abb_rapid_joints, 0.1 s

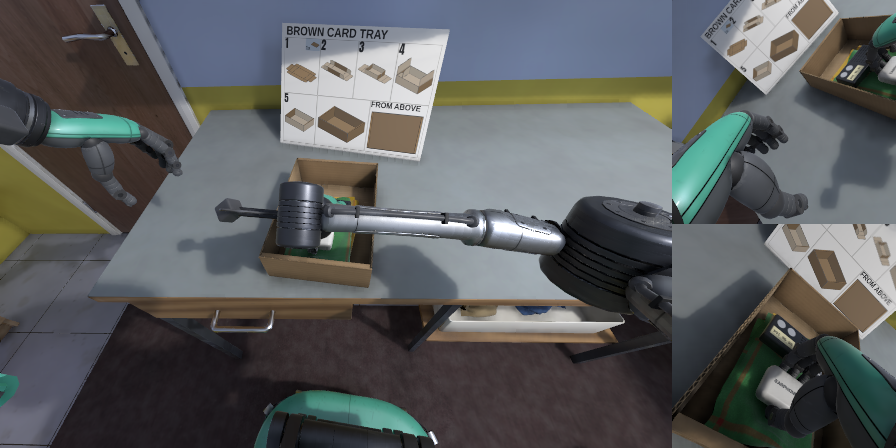R joints 81 11 -87 108 33 -96 91, 446 100 820, 1 2 -100, 100 1 1, 40, tips 15 20 124, 21 75 125, 4 75 125, -12 75 122, -27 72 109. L joints 65 109 -49 126 103 -51 -2, 431 361 955, 0 0 -100, -93 38 0, 67, tips 15 -6 125, 21 -88 126, 4 -88 125, -13 -88 121, -27 -90 109. Torso joints 181. Base. Head 8 40. Camera 171 12 1221, 61 11 -79, 13 -99 -3
T_ROB_R: MoveAbsJ [81.3,11.0,-87.1,107.7,32.7,-96.2,91.3], vmax, fine, tool0;
T_ROB_R: g_MoveTo 40.2;
T_ROB_R: Set_thumb [15.5,20.1,124.1];
T_ROB_R: Set_index [21.2,75.2,125.2];
T_ROB_R: Set_middle [3.8,75.2,125.4];
T_ROB_R: Set_ring [-12.3,74.9,121.7];
T_ROB_R: Set_little [-27.2,72.0,109.3];
T_ROB_L: MoveAbsJ [64.6,108.6,-48.7,125.6,103.2,-51.0,-1.7], vmax, fine, tool0;
T_ROB_L: g_MoveTo 66.8;
T_ROB_L: Set_thumb [15.1,-5.8,124.5];
T_ROB_L: Set_index [21.4,-87.6,125.7];
T_ROB_L: Set_middle [3.7,-87.6,125.2];
T_ROB_L: Set_ring [-12.7,-88.2,121.4];
T_ROB_L: Set_little [-27.2,-90.3,108.8];
Set_torso [181.3];
Set_base [0.0,0.0,0.0];
Set_head [7.9,40.1];

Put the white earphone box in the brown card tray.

T_ROB_R: MoveAbsJ [81.2,10.9,-87.2,107.7,32.7,-96.1,91.3], vmax, fine, tool0;
T_ROB_R: g_MoveTo 45.9;
T_ROB_R: Set_thumb [15.5,12.1,124.1];
T_ROB_R: Set_index [21.2,81.2,125.2];
T_ROB_R: Set_middle [3.8,82.2,125.4];
T_ROB_R: Set_ring [-12.3,81.9,121.7];
T_ROB_R: Set_little [-27.2,83.0,109.3];
T_ROB_L: g_MoveTo 67.3;
T_ROB_L: Set_thumb [15.2,-5.9,124.5];
T_ROB_L: Set_index [21.4,-87.8,125.7];
T_ROB_L: Set_middle [3.7,-87.0,125.3];
T_ROB_L: Set_ring [-12.6,-87.8,121.4];
T_ROB_L: Set_little [-27.2,-89.9,109.3];
Set_base [0.0,0.2,0.0];
